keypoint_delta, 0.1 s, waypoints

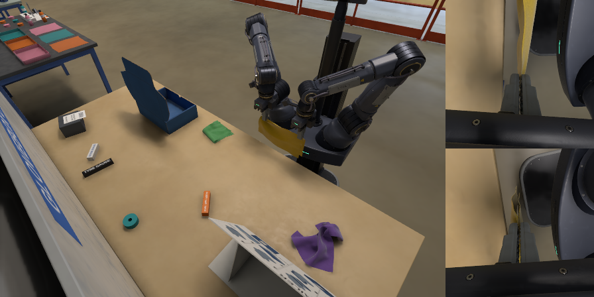R 156 745 955, 3 100 3, 71 -4 70, 2. L 292 746 814, 3 100 2, 71 -4 70, 2. Base. Camera 1675, -4 70 71, 100 6 0

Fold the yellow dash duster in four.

R503512502500500502494501495 L501513501497501497503500503 B500500500
